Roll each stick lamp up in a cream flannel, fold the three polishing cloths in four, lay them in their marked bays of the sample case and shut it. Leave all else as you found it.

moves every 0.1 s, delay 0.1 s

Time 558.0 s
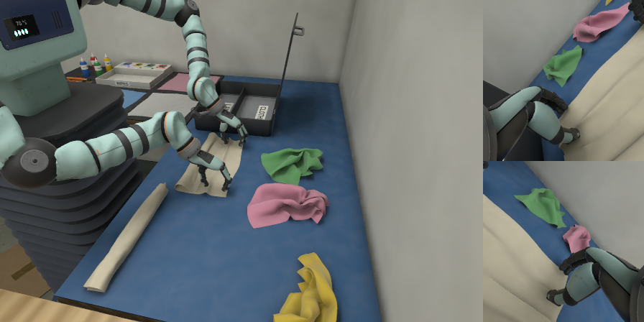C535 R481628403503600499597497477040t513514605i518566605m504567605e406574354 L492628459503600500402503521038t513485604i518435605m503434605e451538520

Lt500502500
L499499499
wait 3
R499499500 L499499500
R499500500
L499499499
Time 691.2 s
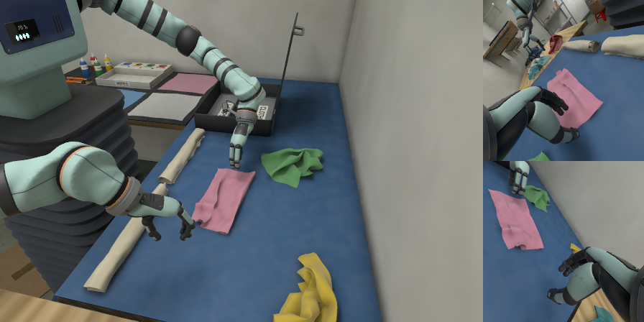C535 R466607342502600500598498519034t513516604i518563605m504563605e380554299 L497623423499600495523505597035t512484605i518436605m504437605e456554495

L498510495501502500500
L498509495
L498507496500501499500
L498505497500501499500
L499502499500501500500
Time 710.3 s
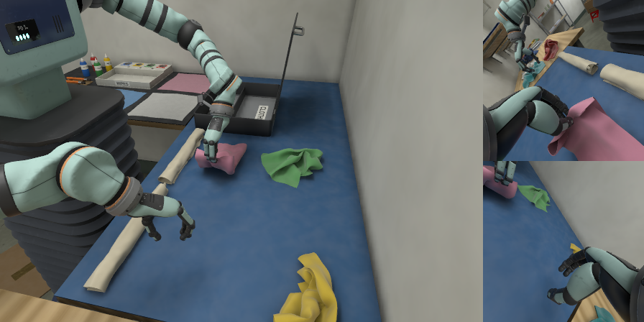C535 R466607342502600500598498519034t513516604i518563605m504563605e380554299 L480613417501600502524497597001t514465603i518452604m504452604e456550500

L503489516503500499500
L503491516503500499500
L503493516503500499500
L503496516504500499500
L503498515504500500500
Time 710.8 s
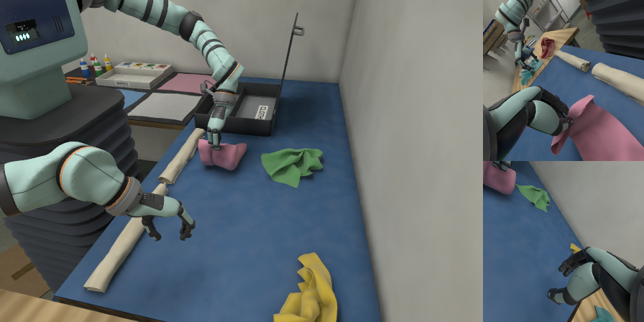C535 R466607342502600500598498519034t513516604i518563605m504563605e380554299 L482609426502600508524491597001t514465603i518452604m504452604e457545506

L503498516504500500500
L503498516505500499500
L503499515506500498500
L502499515506500498500
L502498515505500499500
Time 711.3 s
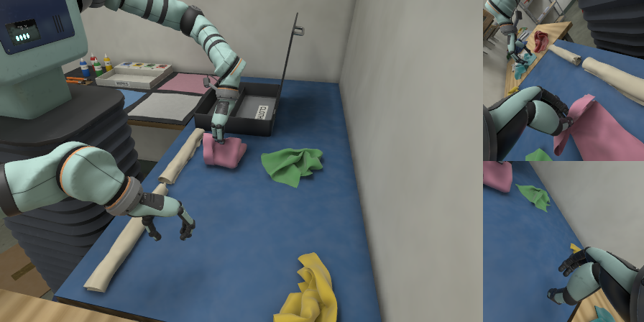C535 R466607342502600500598498519034t513516604i518563605m504563605e380554299 L484609435504598518524482595001t514465603i518452604m504452604e457542510

L503499515505500499500
L503501515506500499500
L503503515507500498500
L503506515507500498500
L503509515506500498500
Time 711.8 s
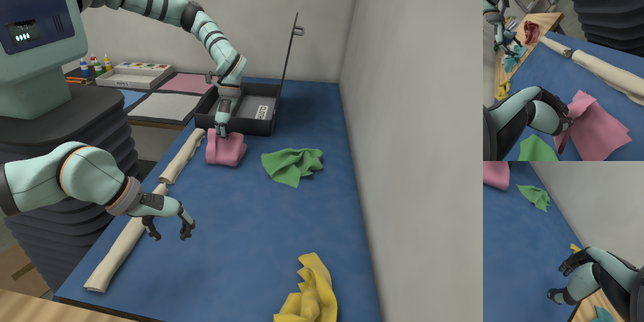C535 R466607342502600500598498519034t513516604i518563605m504563605e380554299 L487610443507596528523471593000t514465603i518452604m504452604e457539512

L502510513506500498500
L502510511505500499500
L502510510504500499500
L501511508504500499500
L500511507504500499500
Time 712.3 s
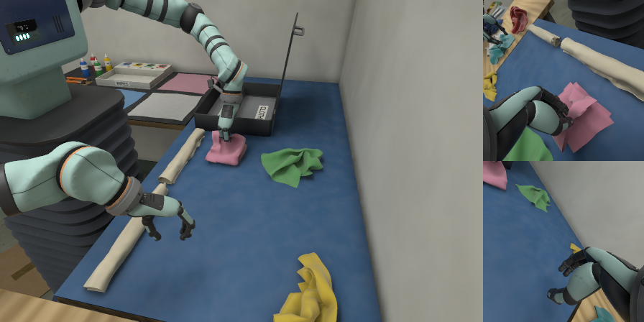C535 R466607342502600500598498519034t513516604i518563605m504563605e380554299 L488616450509592537523462590000t514465603i518452604m504452604e457540512

L500510506504500499500
L500508504503500499500
L500506503
L500503502
L499500501500500499500
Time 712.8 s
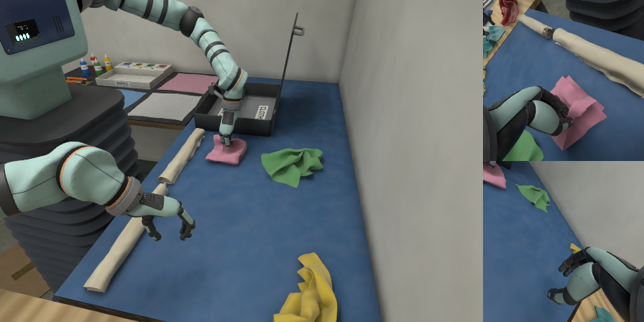C535 R466607342502600500598498519034t513516604i518563605m504563605e380554299 L489622453510590542522457587000t514465603i518452604m504452604e456542510

L499499501
hold
hold
L499500501499500500500
L500502502498500501500
L500503503497500501500
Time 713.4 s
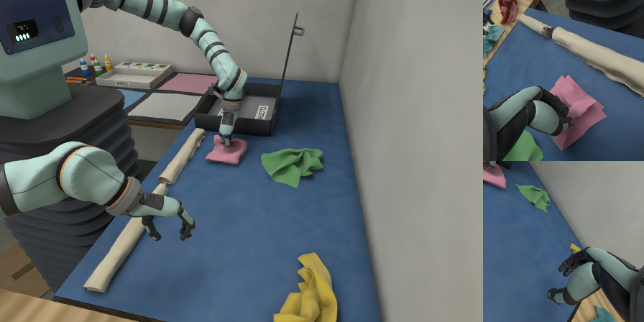C535 R466607342502600500598498519034t513516604i518563605m504563605e380554299 L489622453510590542522457588000t514465603i518452604m504452604e456543510

L500504503497500500500
L500503502497501500500
L499502502
L499501502499500500500
hold
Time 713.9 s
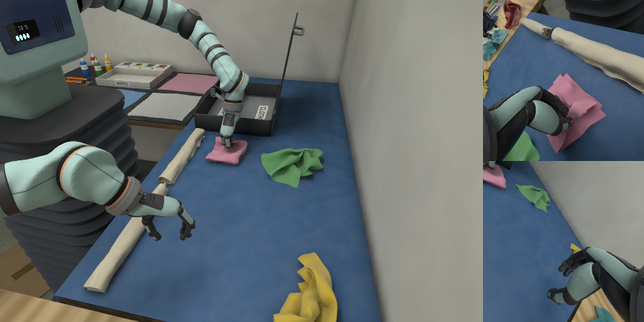C535 R466607342502600500598498519034t513516604i518563605m504563605e380554299 L489625454509592537523462589000t514465603i518452604m504452604e455544511

hold
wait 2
L500498501
L500498502t500496499i500503499m500501500
L500498503t499504501i500499501m500497501
L500498503t499511502i500494501m500493501
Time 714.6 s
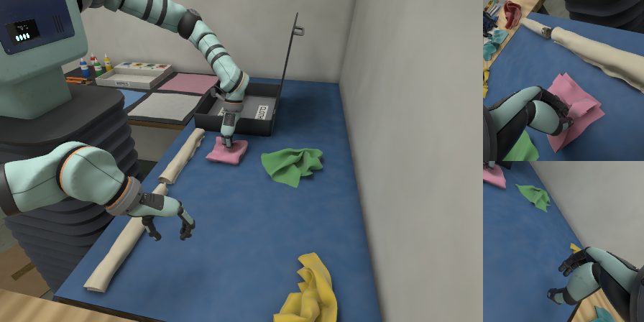C535 R466607342502600500598498519034t513516604i518563605m504563605e380554299 L490625455509593537523462590001t514465603i518452604m504452604e454544512

L500498503t499509502i500496501m500495501
L499497503t500512501i500491501m500492501
L499497503t500504500i500498500m500498500
L500497503t500507500i500493500m500494500
L500496503t500501500i500499500m500499500
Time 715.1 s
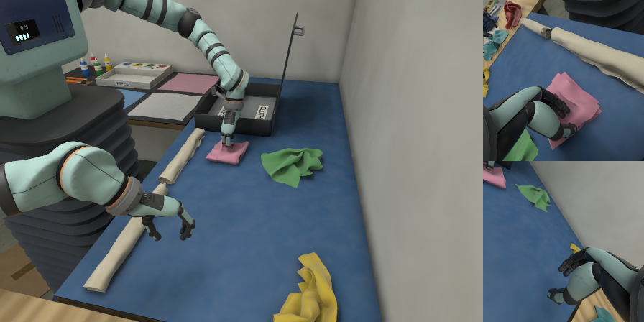C535 R466607342502600500598498519034t513516604i518563605m504563605e380554299 L490624456509593537523462590021t513477604i518444605m504444605e454544513

L500494503t500506500i500494500m500495500
L500491502t500502500i500499500m500499500
L500489502t500504500i500496500m500496500
L500488502
L500489502499499500500
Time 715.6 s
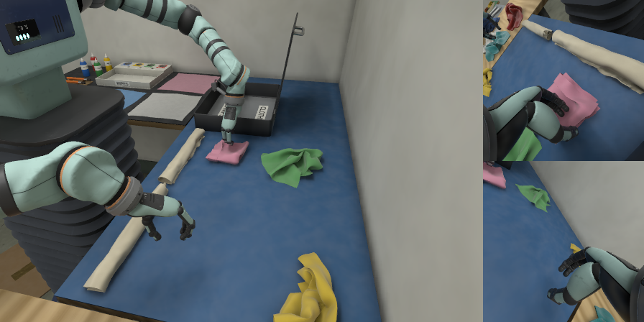C535 R466607342502600500598498519034t513516604i518563605m504563605e380554299 L490620458510593537523462590030t512482605i518439605m504439605e454542514

L501490503499497500500
L504491503498495500500
L506492501496493500500
L508492501495491500500
L509492502495490500500
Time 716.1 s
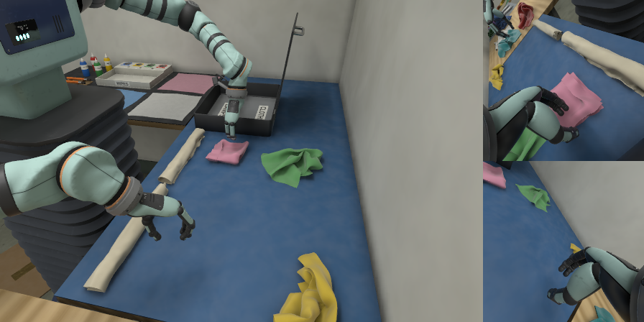C535 R466607342502600500598498519034t513516604i518563605m504563605e380554299 L493616458506594533515466593033t512483605i518438606m504438605e454539517

L510492501495489499500
L510491500494488499500
L511492500493487499500e498496504
L512493501493486499500
L512493501493486499500
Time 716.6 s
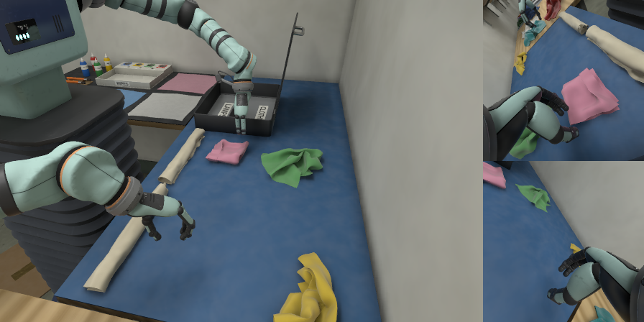C535 R466607342502600500598498519034t513516604i518563605m504563605e380554299 L499612458501597523492477597033t512483605i518438606m504438605e452538520

L511493500493486499500
L510494500494487499500
L510494501494488499500
L510494501494489499500
L508495500495490499500
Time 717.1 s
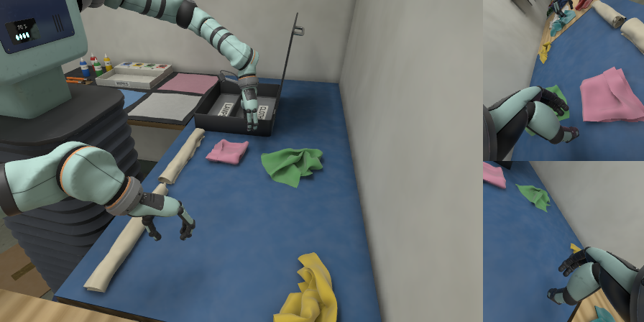C535 R466607342502600500598498519034t513516604i518563605m504563605e380554299 L505609458498599511468489594033t512483605i518438606m504438605e451538522

L506495500496491499500
L505496500497493499500
L502497500498497500500
L500498500499499500500
hold
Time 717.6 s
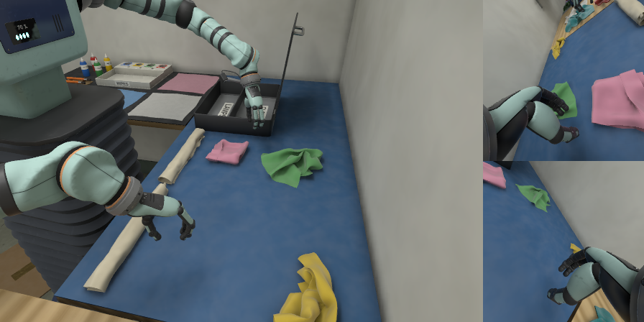C535 R466607342502600500598498519034t513516604i518563605m504563605e380554299 L508608458497600504456495590033t512483605i518438606m504438605e450538523

hold
L502500492t500502500i500499500m500499500
L505501484499499499500i500498500m500498500
L508502478499497499500t500503500
L509502474499497499500
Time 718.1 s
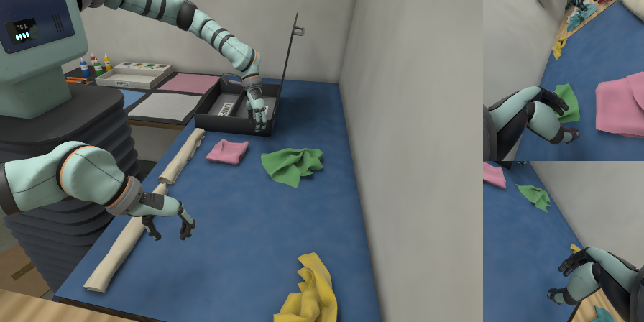C535 R466607342502600500598498519034t513516604i518563605m504563605e380554299 L510609453498600503455496589035t512484605i518437606m503436605e451539520

L510502470499497499500t500503500i500498500m500498500
L511503469498497499500m500498500
L511503470498497498500t500502500i500497500m500497500
L511503470499496498500
L510504472499497498500t501502500i500497500m500498500
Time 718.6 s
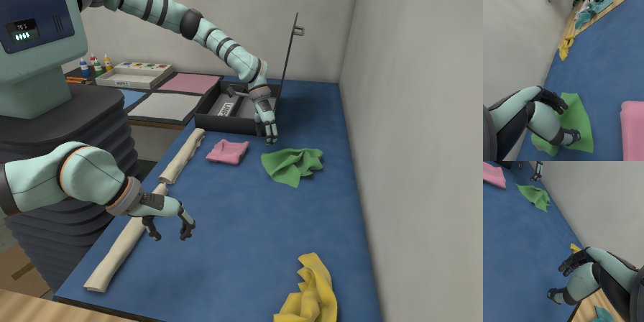C535 R466607342502600500598498519034t513516604i518563605m504563605e380554299 L517612437499600501450499586041t512487605i518434606m503433605e457544507

L509505475498497498500t501502500m500498500
L507505479t500503500i500498500m500498500
L505505484499498499500
L503506489t500502500
L502508492
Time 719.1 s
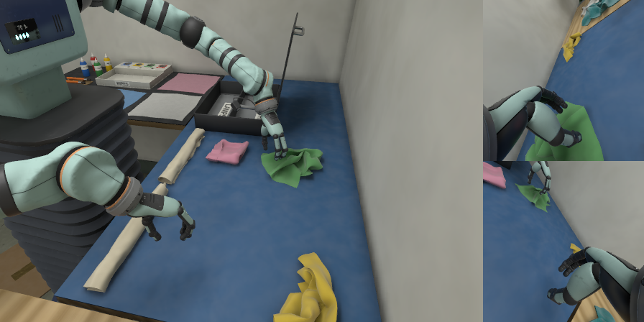C535 R466607342502600500598498519034t513516604i518563605m504563605e380554299 L522615425501600499446501584047t513490605i518431606m503431605e460547494

L502510493
L502511494500499499500
L501512495
L501513495
L501513496
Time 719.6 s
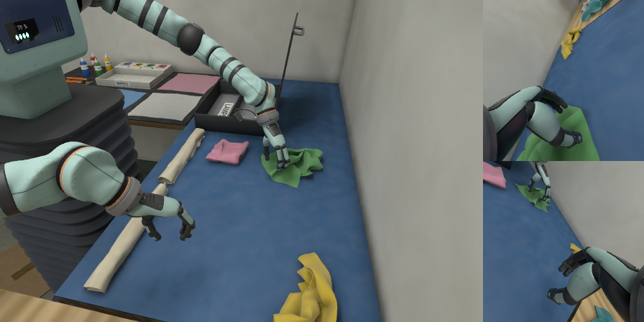C535 R466607342502600500598498519034t513516604i518563605m504563605e380554299 L523622421501600499445502584048t513491605i518431606m503431605e460551486

L500512496
L500509497
L499506498499499500500
L499503499
hold
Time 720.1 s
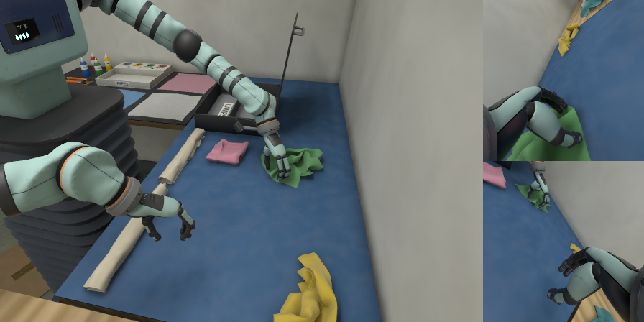C535 R466607342502600500598498519034t513516604i518563605m504563605e380554299 L524628419501600498445502583048t513491605i518431606m503431605e458554479

L499498501
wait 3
Lt500498500i500501500m500501500
Lt500493500i500504500m500502500
Lt500498500i500501500m500501500
Lt500495500i500503500m500502500
Lt500499500i500502500m500502500
